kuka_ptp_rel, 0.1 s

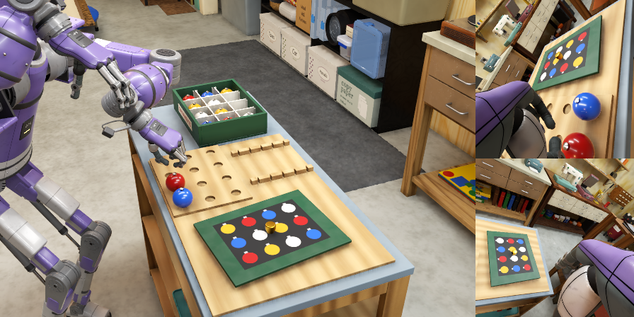R joints 136 54 -50 100 -100 113 -141, 489 -271 408, 0 0 -100, 100 0 0, 96, tips 15 -12 123, 21 106 124, 4 106 125, -13 107 122. L joints 112 13 -85 108 41 -104 75, 510 -35 100, 7 24 -97, -99 12 -4, 5, tips 17 -32 106, 18 -62 108, 6 -43 74, -10 -40 66. Torso joints 349. Base. Camera 1016 -1058 825, -26 81 -53, 96 29 -2

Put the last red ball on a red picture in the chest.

L: PTP_REL {A1 -0.73, A2 0.51, A3 -0.52, A4 0.19, A5 -0.81, A6 0.58, A7 0.11}
L: GRIP(5.5)
